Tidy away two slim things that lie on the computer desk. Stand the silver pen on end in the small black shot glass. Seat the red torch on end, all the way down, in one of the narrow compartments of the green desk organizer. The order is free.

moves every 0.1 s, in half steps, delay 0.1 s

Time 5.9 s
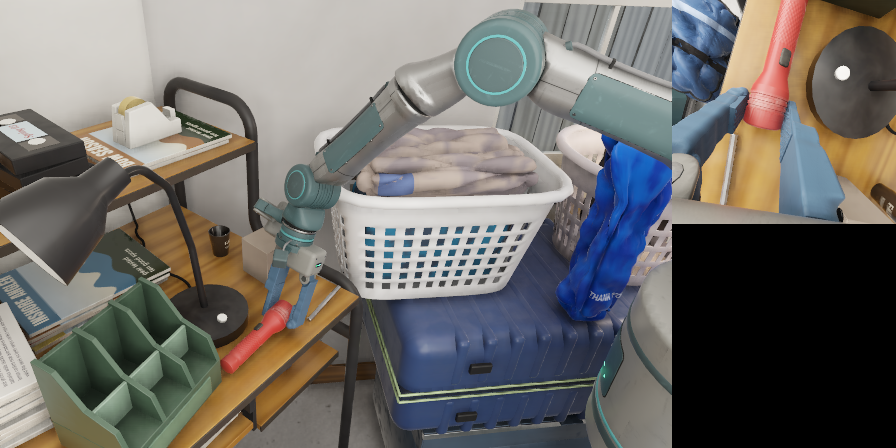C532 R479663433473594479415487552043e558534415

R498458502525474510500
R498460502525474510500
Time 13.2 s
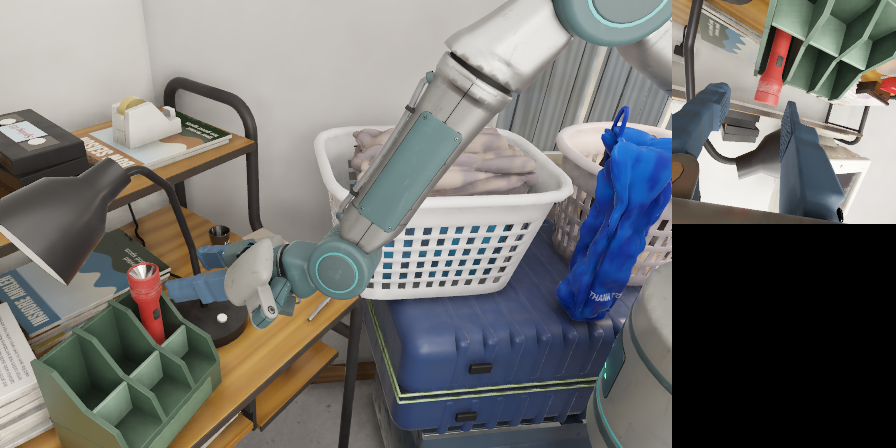C532 R450616388411541522475500403063e560510373

R504496500
R507506507503498492469
R514522517508492479500
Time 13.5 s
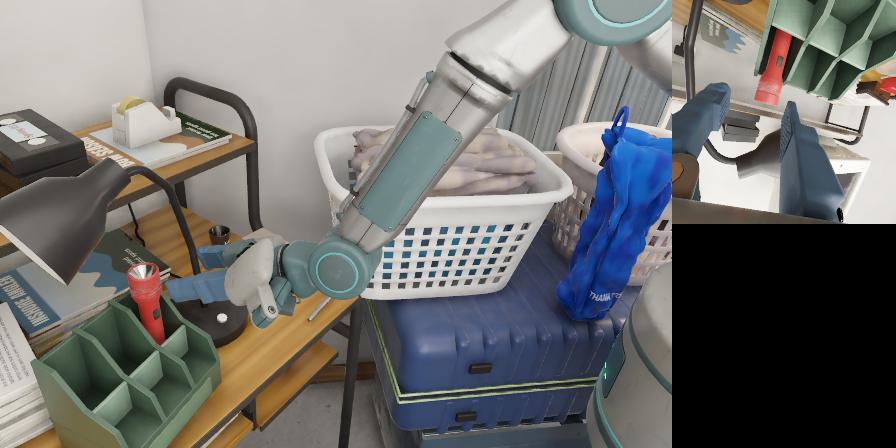C532 R451616389412543522476501403062e560509374

R520530526511486471500
R524534528511484467500
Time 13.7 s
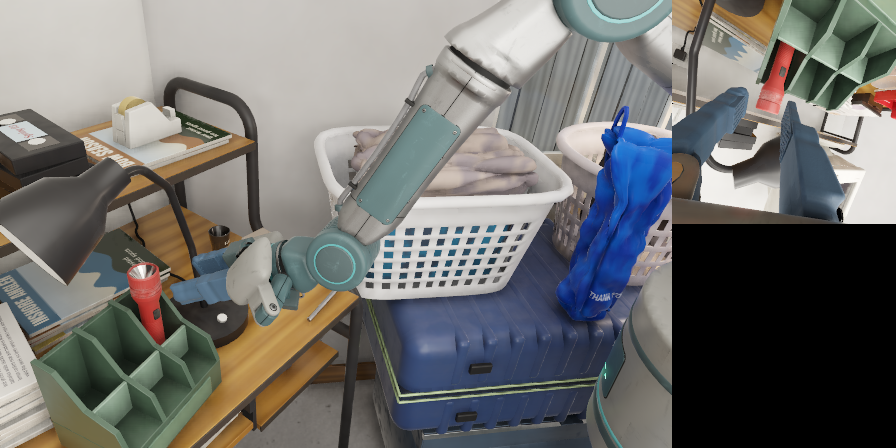C532 R452620391416551520481507402032e561509376

R527534531511484467500
R528534529511482467500
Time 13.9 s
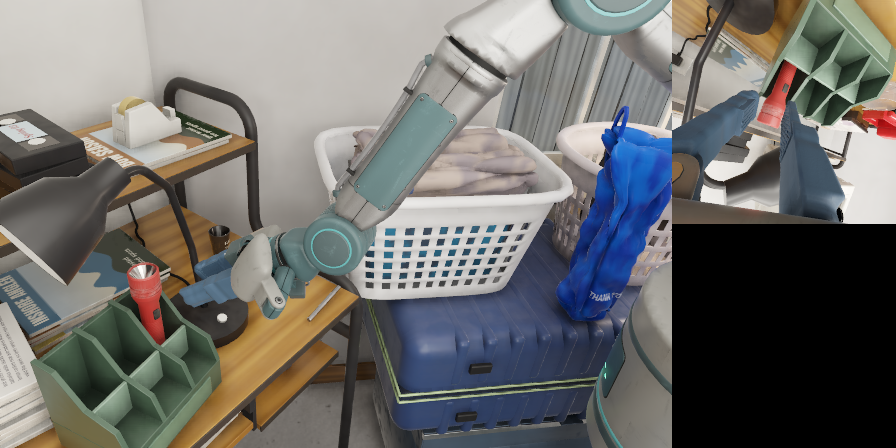C532 R455624395422560517489514402032e561508379

R529534531511482467500
R533534531509480467500
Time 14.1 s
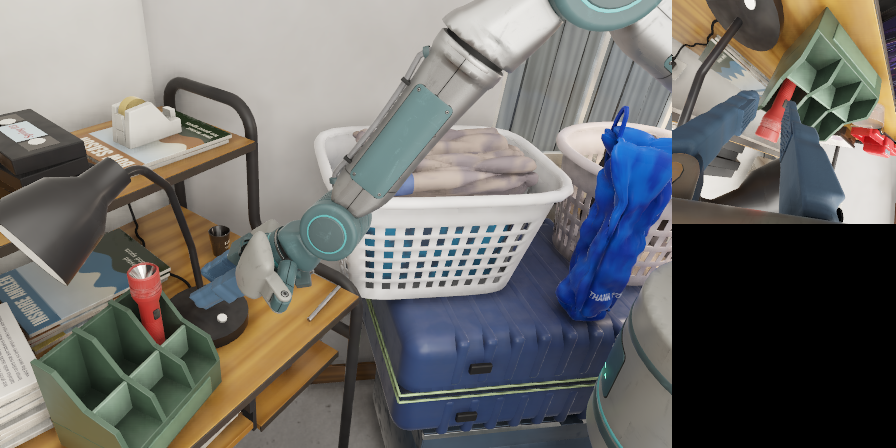C532 R458629398429569515497519402032e562508382

R535532533507480468500
R537532533507480468500
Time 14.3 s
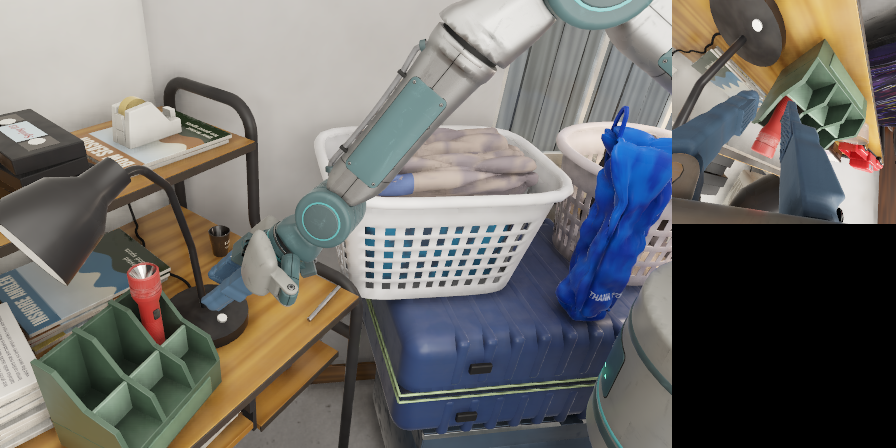C532 R462632402437577512508522403032e562508385

R537532533507478468500
R539532536505476468500
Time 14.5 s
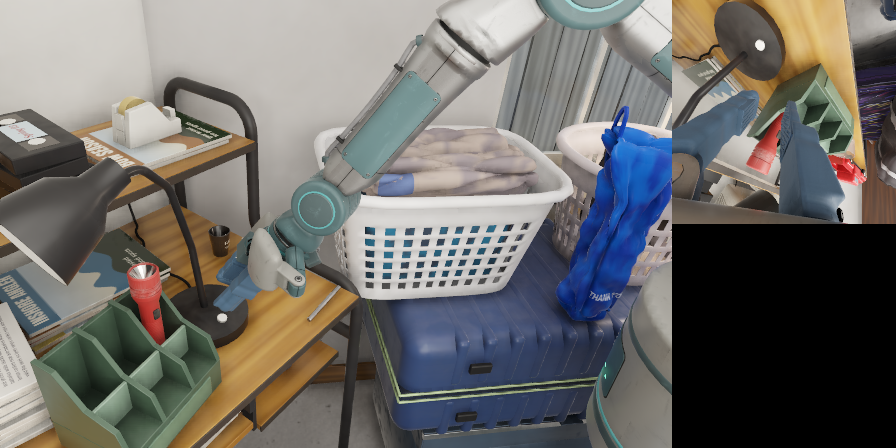C532 R465636405446583509518523404032e561510388

R541530538505476470500
R543528538503476472500
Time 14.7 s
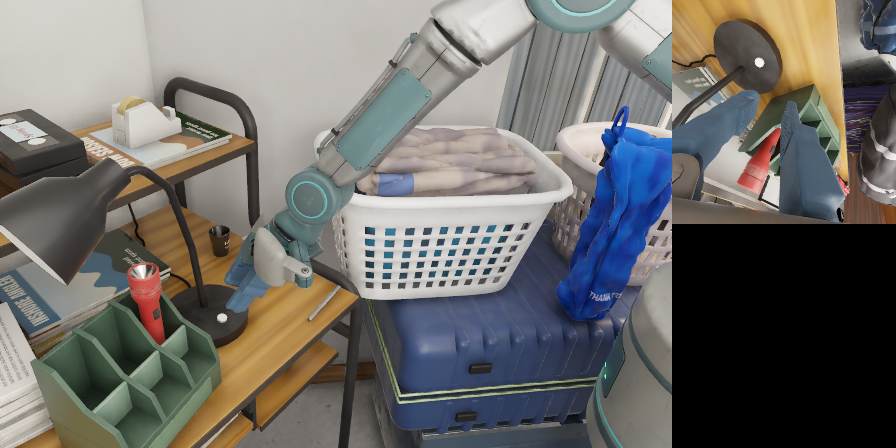C532 R469640409455589506530522407032e561511392

R545528536503476472500
R545528538501474472500
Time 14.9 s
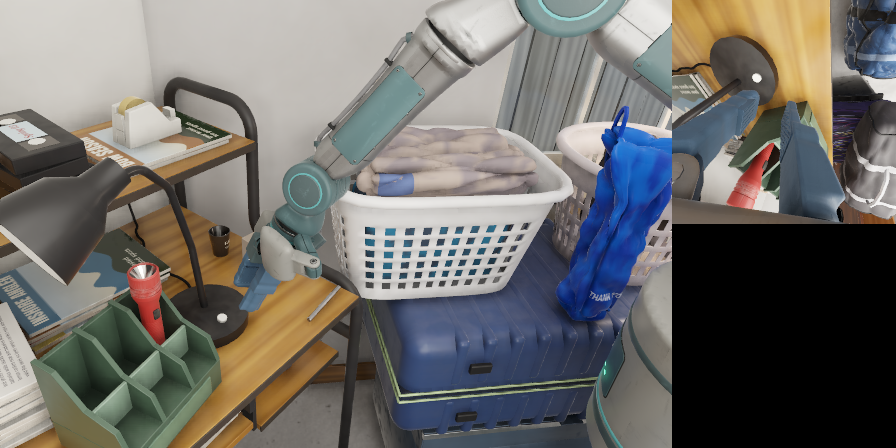C532 R474644413464593503540519410032e561513395

R545528538501474472500
R547528538501474472500
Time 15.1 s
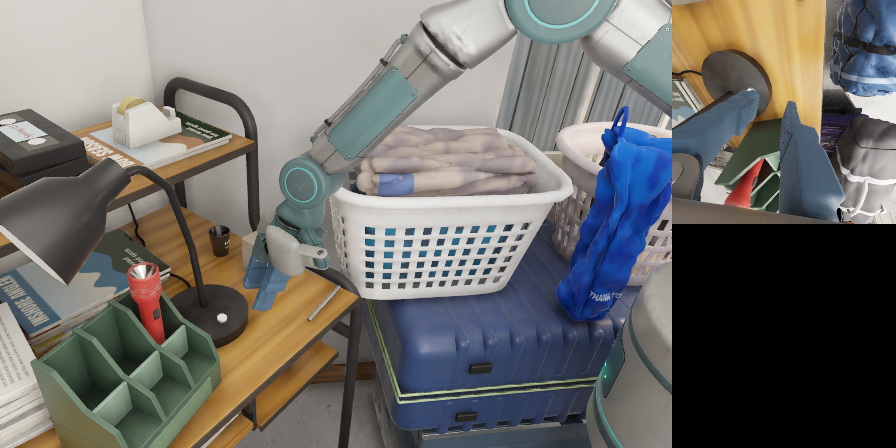C532 R479647418474597500551514415032e560516398

R549526539499472472500
R549526539498472474500
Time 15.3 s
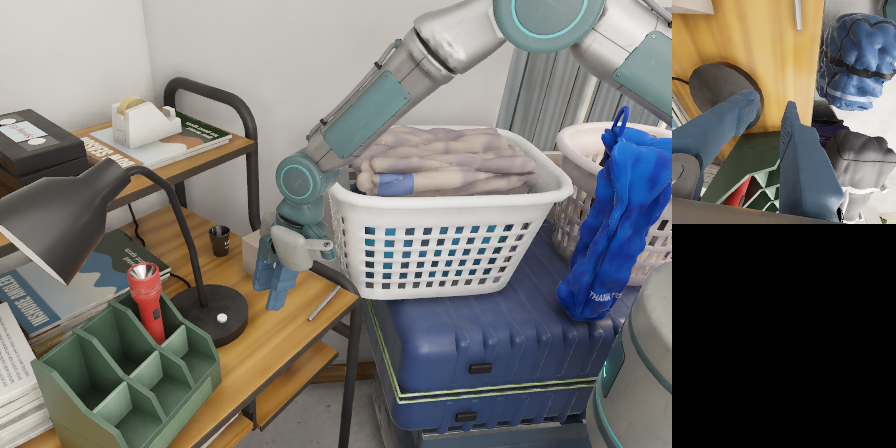C532 R484650422485599497561507421032e559520402

R551526541498472474500
R553526541498472474500
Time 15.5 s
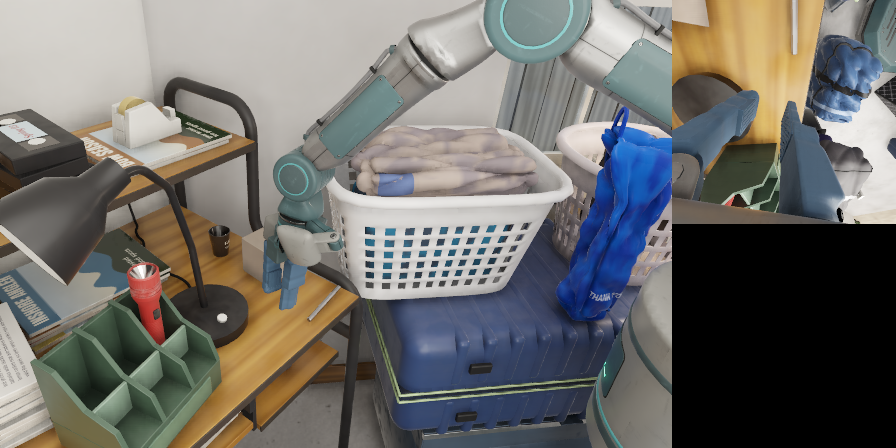C532 R489653426495600495569500428032e558524405

R552524543496472474500
R553524541496472474500
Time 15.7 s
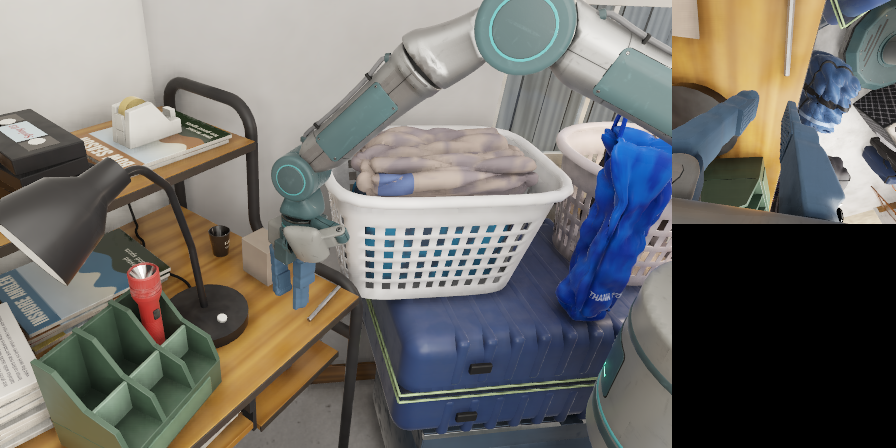C532 R495656431505600494576492436032e557528408

R553524541498472474500
R552524543498474474500
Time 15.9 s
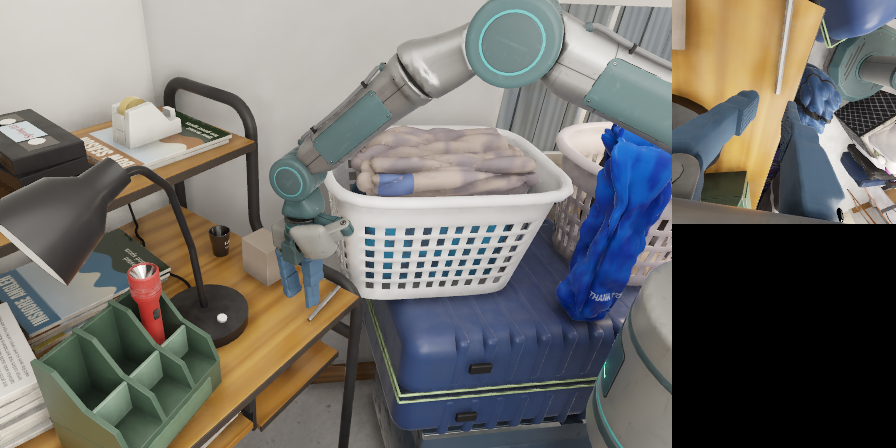C532 R500659436516599494582484445032e557533411

R541516532498480480500
R523506516
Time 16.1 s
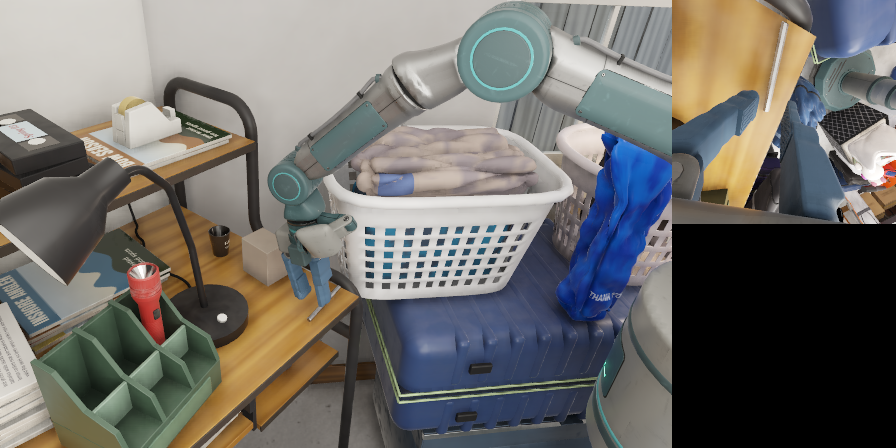C532 R505662440524597494584476452032e556537413

hold
hold
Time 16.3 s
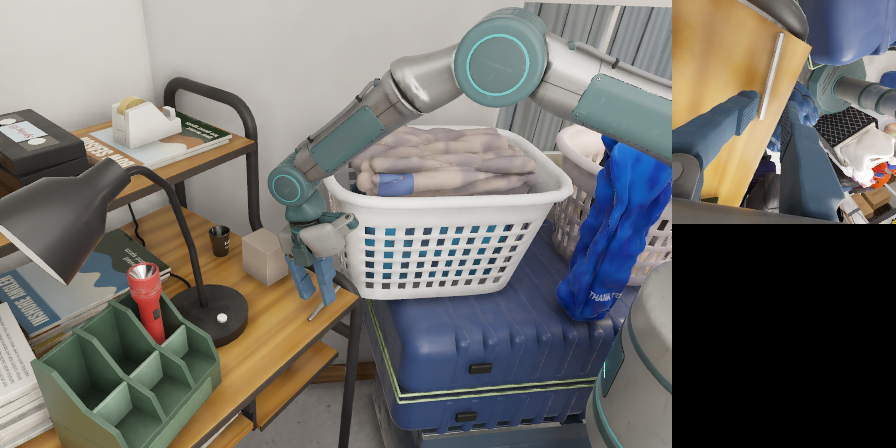C532 R506662440525597495584475452032e556538413

hold
hold
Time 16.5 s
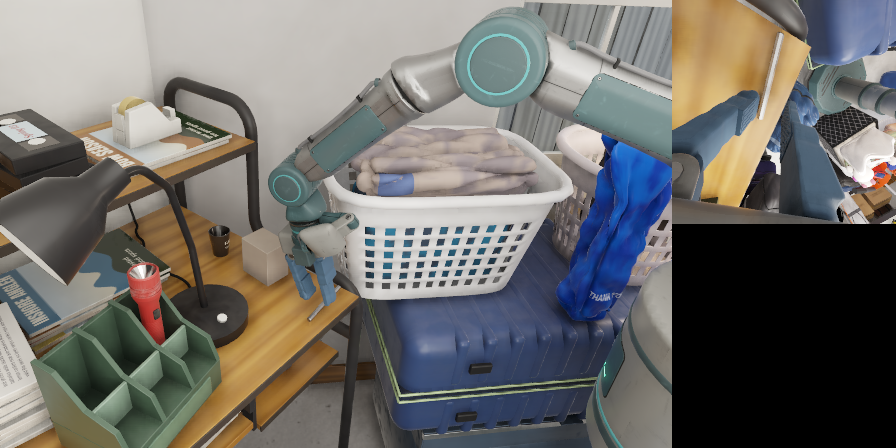C532 R506662440525597495584476452032e556538413

hold
R500500498
hold
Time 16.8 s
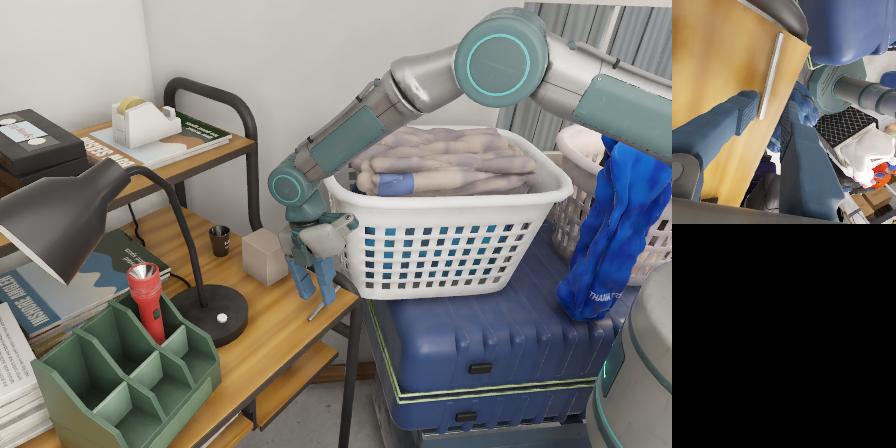C532 R505662440525597495584476452032e556538413

hold
hold
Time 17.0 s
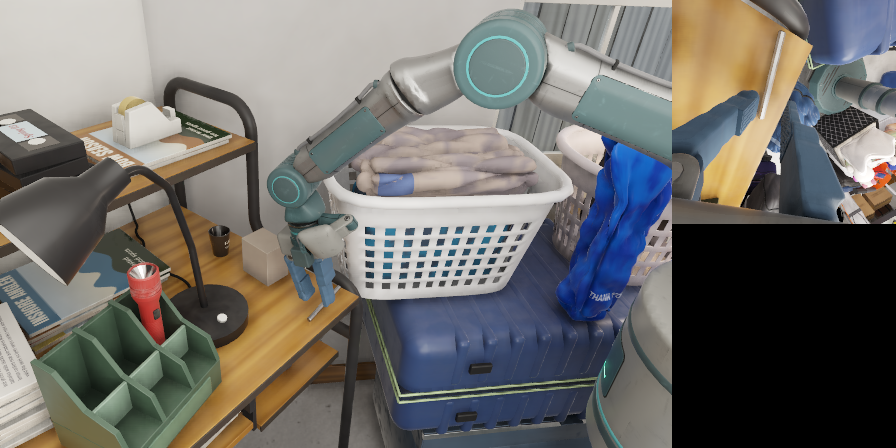C532 R505662440525597495584476452032e556538413

R507516515500500500493
R509534529
R511536529500502502500
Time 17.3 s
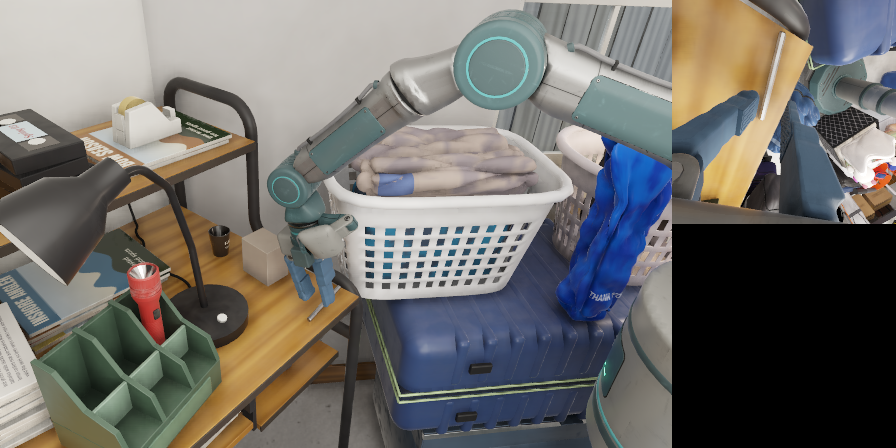C532 R506665442526597495584475452032e556542415

R510526519
R511514507500500502500
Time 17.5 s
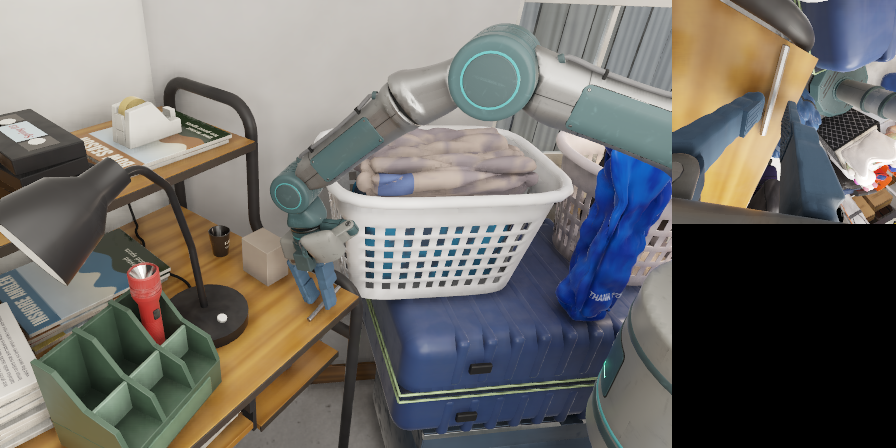C532 R507669445525597495584476451025e556544417

R512506497500502502500
R515500491500508500500
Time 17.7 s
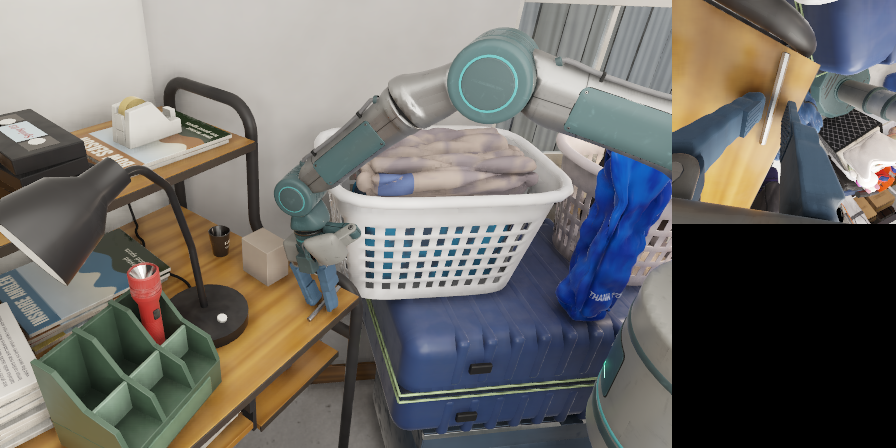C532 R508670445524597494584476452025e556544417

R517498487500514500500
R519498486500514500500
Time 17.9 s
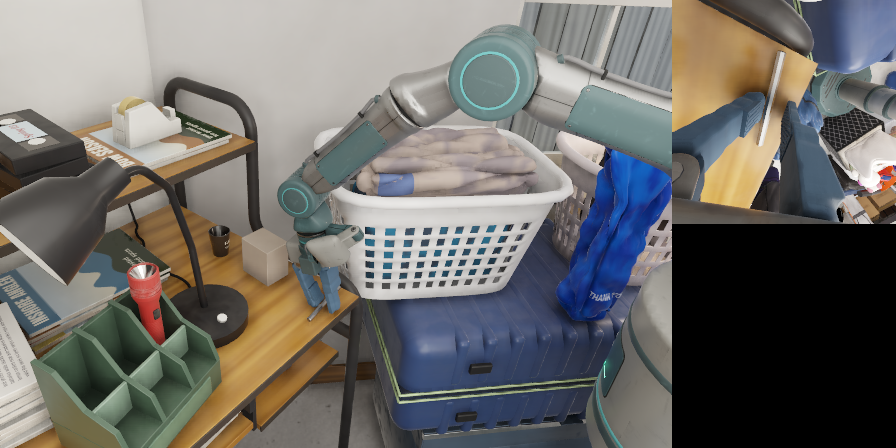C532 R509670444524597493582476448025e556542417

R522500484500512500500
R522502484
